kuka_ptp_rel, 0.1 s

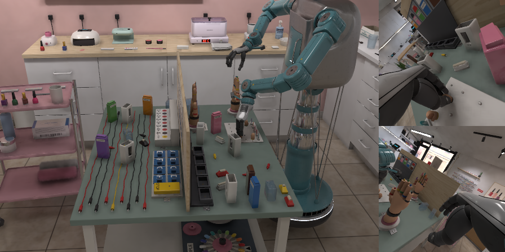R joints 50 75 -90 129 -23 -25 101, 385 -196 207, 28 36 -89, 84 36 41, 58, tips 15 10 124, 21 83 125, 4 83 125. L joints 47 38 -84 89 23 -92 131, 427 296 39, 0 0 -100, -36 -93 0, 6, tips 15 -34 125, 21 -55 126, 4 -55 126. Torso joints 416. Base. Camera 765 1960 921, -5 -89 -45, -100 5 0

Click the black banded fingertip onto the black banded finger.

R: GRIP(58.5)
L: GRIP(0.0)
L: SET_thumb({thumb_x 1.0, thumb_y -4.6, thumb_z -1.9})
L: SET_index({index_x 0.1, index_y 2.6, index_z -1.7})
L: SET_middle({middle_x -0.3, middle_y 0.9, middle_z -1.0})
